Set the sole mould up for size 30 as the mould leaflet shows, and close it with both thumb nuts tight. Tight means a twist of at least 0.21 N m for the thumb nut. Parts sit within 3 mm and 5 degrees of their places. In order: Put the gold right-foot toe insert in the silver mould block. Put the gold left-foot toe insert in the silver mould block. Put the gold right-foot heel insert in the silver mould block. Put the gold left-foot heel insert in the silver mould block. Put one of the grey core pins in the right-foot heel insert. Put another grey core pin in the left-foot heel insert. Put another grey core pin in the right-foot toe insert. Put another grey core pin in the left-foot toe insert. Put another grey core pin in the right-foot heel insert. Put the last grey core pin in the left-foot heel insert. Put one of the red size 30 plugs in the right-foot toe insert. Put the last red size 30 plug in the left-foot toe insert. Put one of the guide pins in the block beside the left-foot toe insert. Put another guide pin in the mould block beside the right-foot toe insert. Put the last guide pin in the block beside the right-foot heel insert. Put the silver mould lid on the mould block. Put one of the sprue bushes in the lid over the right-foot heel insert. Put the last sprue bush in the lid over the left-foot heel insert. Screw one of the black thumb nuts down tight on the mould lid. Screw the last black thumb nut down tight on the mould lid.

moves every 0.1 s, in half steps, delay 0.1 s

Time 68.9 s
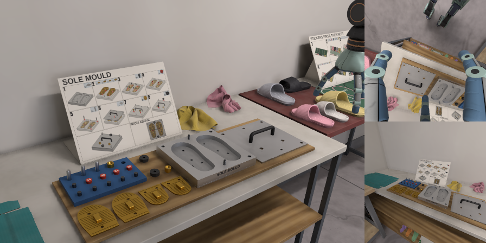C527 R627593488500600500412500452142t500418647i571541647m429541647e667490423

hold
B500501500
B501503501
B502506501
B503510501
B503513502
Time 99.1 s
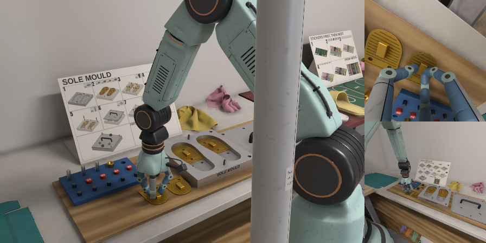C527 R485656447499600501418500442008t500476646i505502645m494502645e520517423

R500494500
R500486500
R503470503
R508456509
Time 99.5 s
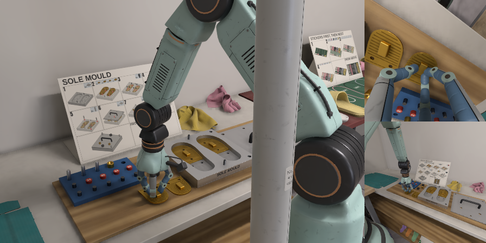C527 R485654447499600501418500442007t500476646i505502646m494502646e520517422

R528446525
R549442542
R567456554
R576474561
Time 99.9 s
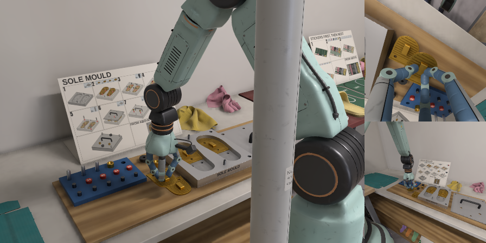C527 R492643454499600501418499442007t500476646i505502646m494502646e529510420

R578488564
R579494568
R579498568
R581500567
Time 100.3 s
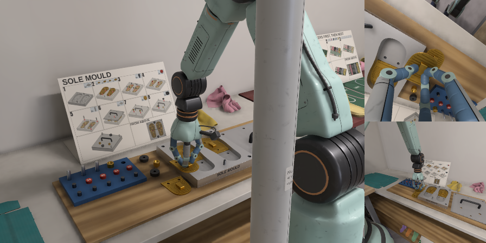C527 R509640468498600500418499442007t500476646i505502645m494502646e538508425

R581500567
R579500568
R580500565
R579502566
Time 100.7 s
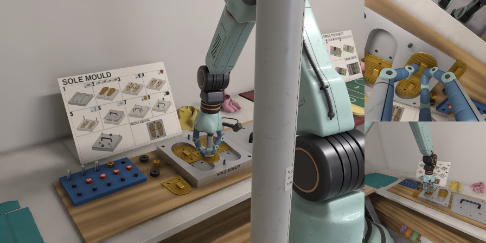C527 R527640482498600500418499442007t500476646i505502645m494502646e545509431

R574510562
R568518558
R548524540
R527526521
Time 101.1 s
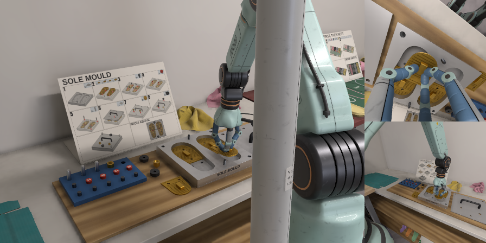C527 R542643495499600500418499442007t500476646i505502645m494502646e552514440

R510516509
hold
hold
hold
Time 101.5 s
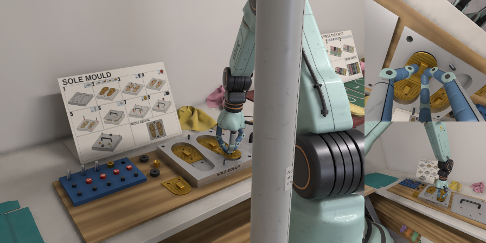C527 R544646497499600500418499442007t500476646i505502645m494502646e553517443

R499502498504500498500
R498506496508498499500
R498508496
R500508500502500499500
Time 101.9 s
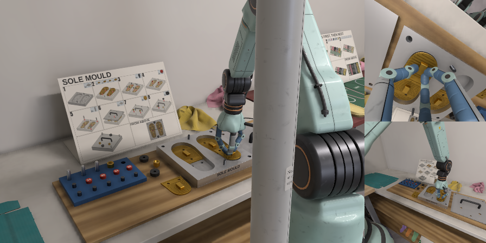C527 R544647497500600504419502441007t500476646i505502645m494502646e553516442

hold
hold
hold
R499506498
R499512498
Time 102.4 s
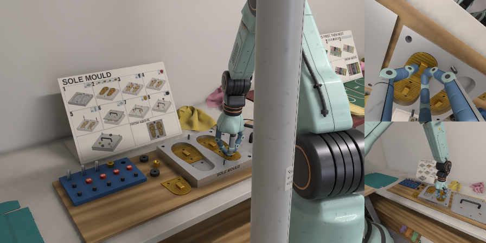C527 R544648497500600504419502442007t500476646i505502645m494502646e553517443

R500514500
R500512500
R500510500
R500506500
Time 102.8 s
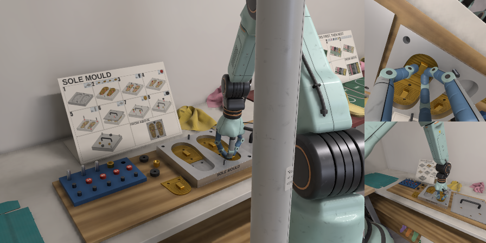C527 R544651497500600504419502442007t500476646i505502645m494502646e552519445

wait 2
Rt500510496i487493491m513493491
Rt500501500i499500500m501500500
R500498500t500498500i502501500m498501500
R500496500t500496500i503502500m497502500
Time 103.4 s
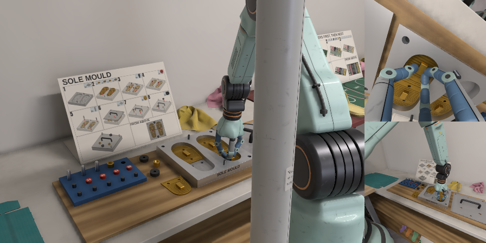C527 R544652497500600504419502442009t500475646i505503646m494503646e552519445

R500492500
R502488499
R502480499t500502500i504502500m496502500
R497474499t500498500i514508500m487508500
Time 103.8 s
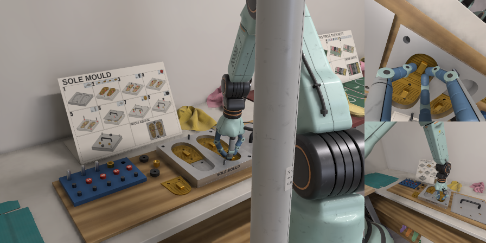C527 R544650497500600504419502442016t500471646i508505646m491505646e552518444

R487468490i516509501m485509501
R474466476t500499501
R454472459498500501500i508504501
R435478445t500501500m497502500
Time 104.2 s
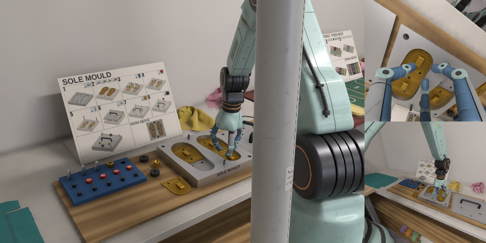C527 R542644494500600504419502442037t500470646i522512646m478512647e552514439

R430488439498500501500
R428494435
R426498434496500502500
R426500434
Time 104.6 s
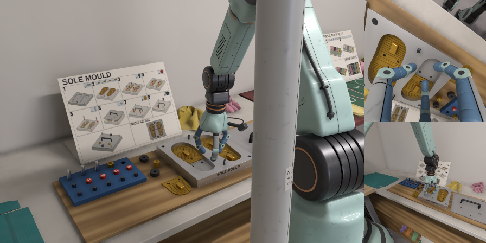C527 R527641481500600504419502442042t500471646i525514647m475514647e546509431

R427504436
R427510436498500501500
R431518441496500502500
R442526447
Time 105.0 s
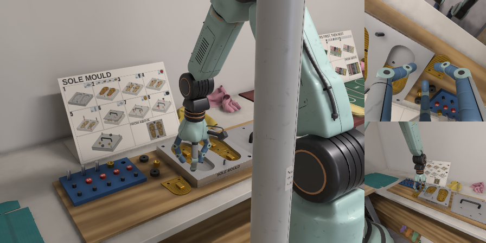C527 R511642467499600502419501442042t500471646i525514647m475514647e539508425

R461530465
R479528483
R493518494498500501500
hold
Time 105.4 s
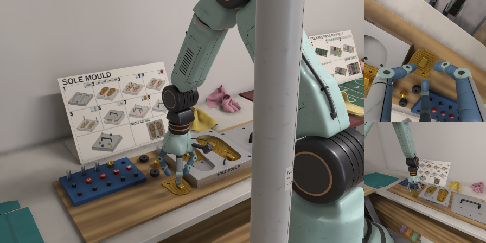C527 R502648459499600501419500442042t500471646i525514647m475514647e532511425

hold
hold
R500514500
R500528500
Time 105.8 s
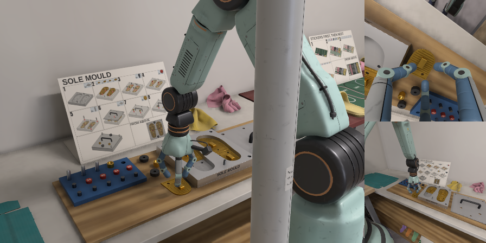C527 R502648459499600501419499442042t500471646i525514647m475514647e532511426

R500530500
R500522500t500504500i495498500m504498500
R502514499
R500508500t500504500i495497500m504498500
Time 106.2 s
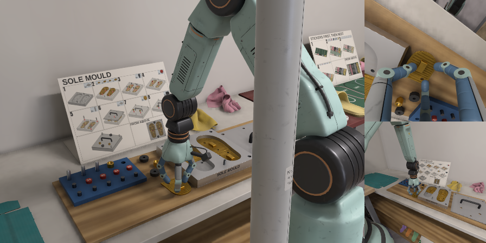C527 R501654459499600500419499442040t500472646i525514647m475514647e529515428

Rt500504500i495497500m504498500
Rt500499500i495497500m504498500
Ri495497500m504498500
Ri495497500m504497500
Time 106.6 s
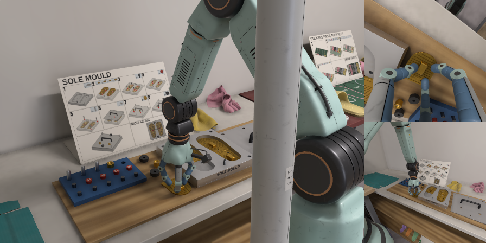C527 R502655459499600500419499442030t500475647i518510647m480511647e529515429

Ri495497500m504497500
Ri495497500m504497500
Ri495497499m505498500
Ri494497499m505498500
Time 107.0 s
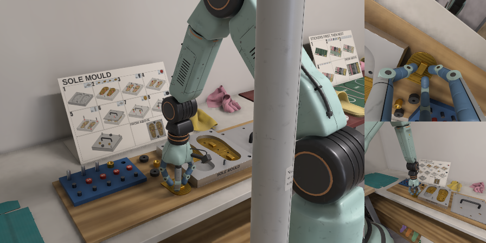C527 R501655459499600501419499442023t500473647i513507647m485508647e529515429

R500502500i495497500m505498500
R500504500i496498500m505497500
R500504500i496497500m505497500
R500504500i496498500m505497500
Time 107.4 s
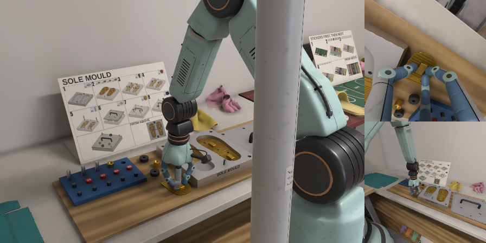C527 R501655459499600501419499442015t500473646i507504647m490506647e529516429

Ri499499499
Rt500508497i490494493m510494493
Rt500517493i480489485m519489485
Rt500522490i474486478m525486478
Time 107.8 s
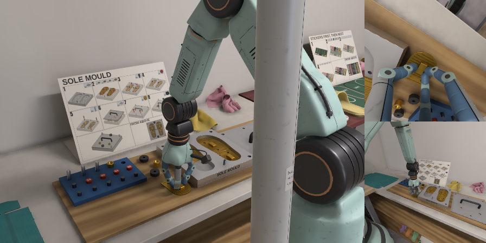C527 R501655459499600501419499442011t500474646i506503647m494503647e529516429

Rm524487480
hold
Ri475486480
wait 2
R500494500
R500484500
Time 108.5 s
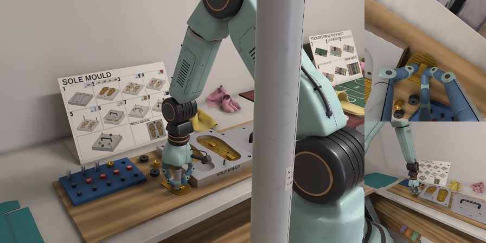C527 R502656459499600501419500442007t500476645i505502646m495502645e528516429

R501468502
R504452505
R517432519
R533424536
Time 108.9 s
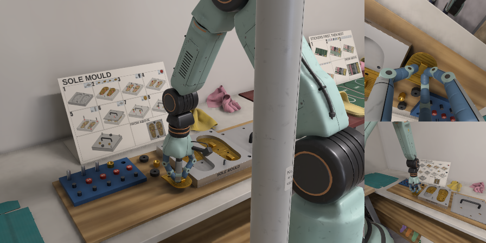C527 R502648460499600501419499442007t500476645i505502646m495502645e531512426

R551442557
R561474572
R562508573
R559530566
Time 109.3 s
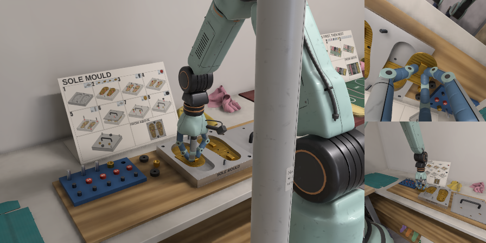C527 R513638472499600500419499442007t500476645i505502646m495502645e541507425

R538540542
R517536519
R504522505
hold
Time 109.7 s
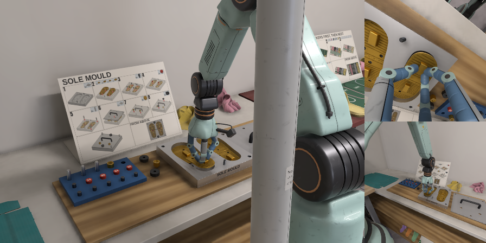C527 R520646480499600500419499442007t500476645i505502646m495502645e542513434

hold
hold
R499502498504500498500
R497506499506500498500
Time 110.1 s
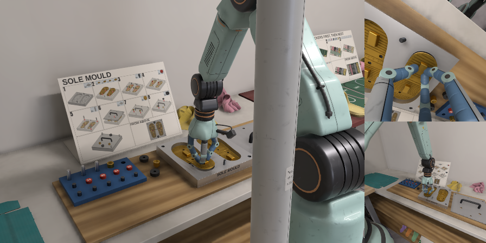C527 R520646480499600501419500442007t500476645i505502646m495502645e542513435

R497508499
R500508500
R502506499
hold
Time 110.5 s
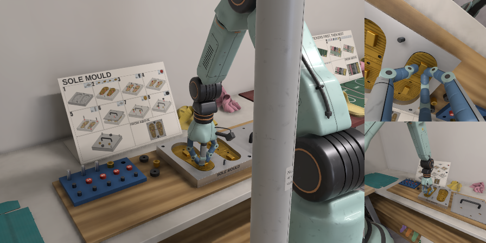C527 R520648480500600503419502442007t500476645i505502646m495502645e541514435

hold
hold
R500506500
R501512502
R501514502501500502500
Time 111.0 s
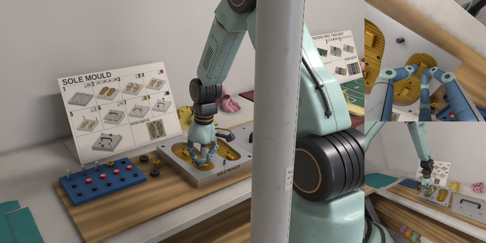C527 R520650480500600503419502442007t500476645i505502646m495502645e541514435

R500512500
R499508498
R500506500
hold
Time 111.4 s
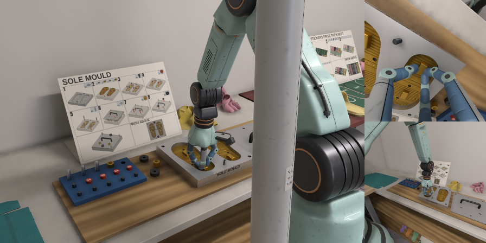C527 R520652480499600503419501442007t500476645i505502646m495502645e540516437

R500500500
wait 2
Rt500510496i487493491m513493491
R500498500t500501500i499500500m501500500
Rt500498500i502501500m498501500
R500496500t500497500i503501500m497501500
R500492500
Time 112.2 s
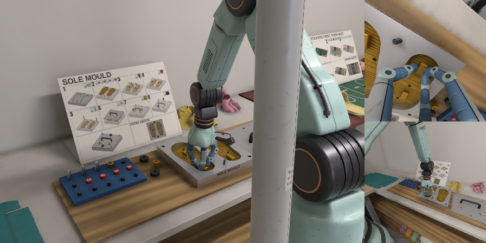C527 R520652480499600503419501442012t500473646i506503646m492504646e540516437

R500488500
R500480500t500501500
R497474499500502500500t500504501i508506501m493506501
R481472495498512501500t500501500i506505500m495505500
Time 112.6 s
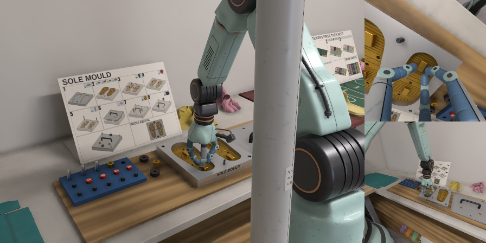C527 R520648480499600503418501442015t500473646i508504646m491504646e541514435

R457472492498524501500t500502499i501502498m500501498
R431478486498540501500t500505500i504502500m497502500
R411486482498552501500t500503501
R399494478498558501500t500503501
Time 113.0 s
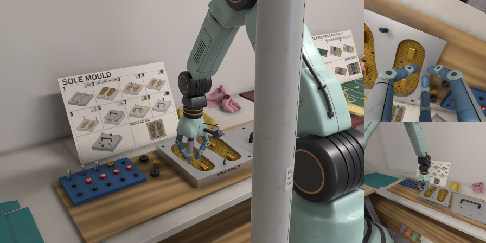C527 R509643478499600502407500462020t500477646i513508645m487508645e538512431

R399498478498560501500t500502500i501501501
R399500478498560501500t500504498i495498498m504497498
R401504477499560503500t500507497i490494495m510494495
R402510479499558503500t500509496i487492493m513493493
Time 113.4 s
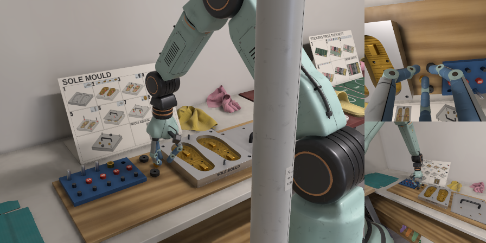C527 R487643473500600502400500505018t500480646i513508645m487508645e528516429

R409514480497554503500i491495495m509495495
R435518486499540503500t500497503i508505505m491505505
R464520492499524503500i510507505
R486514497
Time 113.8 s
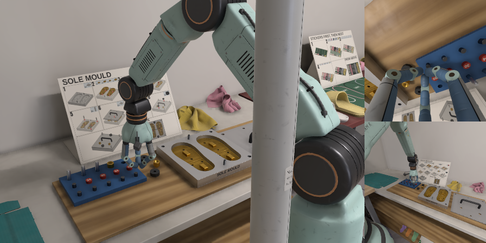C527 R471646469500600501408499539009t500485645i510505644m490505644e519522428

R496504500
Rm499501500
hold
R500502500
R500512500502500499500
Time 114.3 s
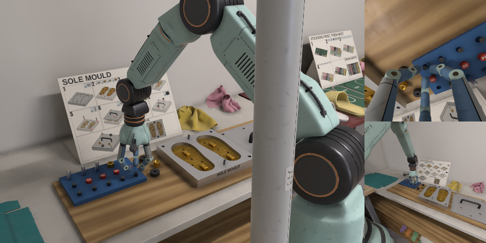C527 R469647469499600500409499541021t500482647i516509647m484509647e518524429

R500522500
R500524500
R500520500t500505500i496498500m504498500
R500512500
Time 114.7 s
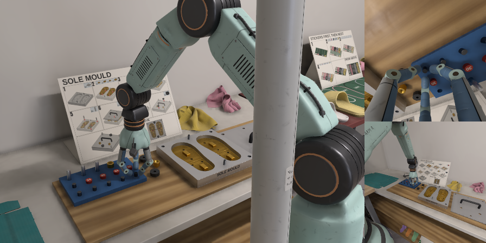C527 R469651469499600501409499541021t500482647i516509647m484509646e516526430

R500506500t500506500i496498500m504498500
Rt500506500i495497500m504497500
Rt500505500m504497500
Rt500500499i495497500m502499500
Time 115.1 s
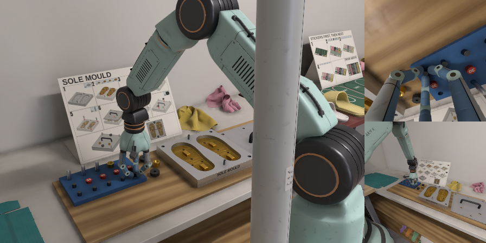C527 R469652469499600501409499541010t500488647i512507647m488507647e516527430

Rt500503498i497498498m503498498
Rt500507496i493496495m507496495
R500496500t500511495i490494493m511494493
R500488500i489494493m512493493
